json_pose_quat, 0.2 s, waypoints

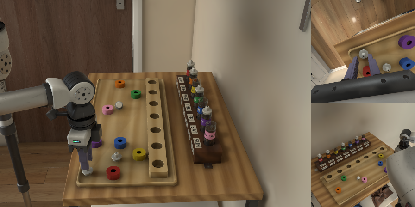R 589 -131 55, 1 0 -100, -15 99 0, 26. Base. Camera 939 -804 696, -20 83 -53, 97 25 2
{"arm": {"position": [0.589, -0.131, 0.055], "rotation": [0.003, -0.078, 0.997, -0.002], "gripper": 0.026}, "base": [0.000, 0.000, 0.000]}

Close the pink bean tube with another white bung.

{"arm": {"position": [0.589, -0.130, 0.039], "rotation": [0.003, -0.076, 0.997, 0.000]}}
